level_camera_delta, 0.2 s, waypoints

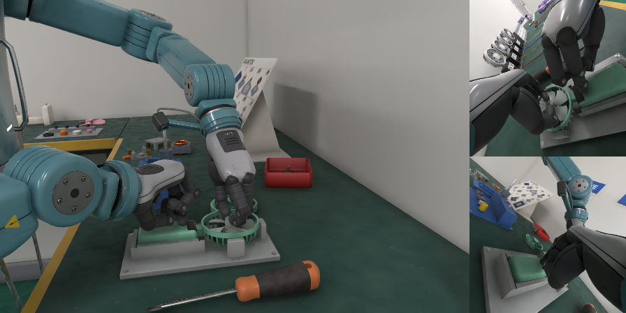R -82 228 503, 28 86 43, 48 -51 71, 0, tips 21 44 80, 17 47 124, 6 44 74. L -11 241 516, 0 100 0, -44 0 90, 4, tips 18 -32 107, 18 -59 108, 6 -45 63. Base. Camera 278, -1 26 97, 100 3 0

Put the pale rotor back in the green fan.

R501520496496500502500t500499500i503487494m500500500 L501504500500500500503t500503500i500499500m500500501 B500500500
